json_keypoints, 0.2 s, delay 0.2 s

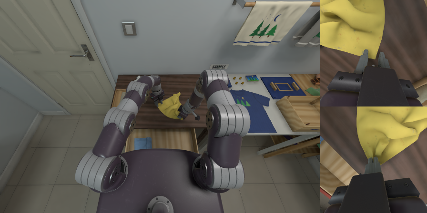R 451 -144 811, 12 22 -97, 88 -48 0, 2. L 557 10 820, -13 -11 -99, -63 77 0, 31. Base. Head 0 57. Camera 13 -1 1631, 54 0 -84, 0 -100 0
{"right": {"points": [437.1, -170.5, 927.6, 441.2, -138.5, 811.5, 460.7, -149.2, 811.4]}, "left": {"points": [572.8, 23.0, 938.3, 541.3, 29.5, 820.0, 573.4, -9.9, 820.2]}, "base": [0.0, 0.0, 0.000], "head": [0.002, 1.001]}

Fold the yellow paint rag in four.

{"right": {"points": [437.1, -170.4, 927.6, 442.3, -139.1, 811.5, 459.9, -148.6, 811.4]}, "left": {"points": [571.5, 18.1, 921.4, 540.8, 25.6, 802.9, 571.9, -14.5, 803.2]}, "base": [-0.1, 0.0, 0.000]}
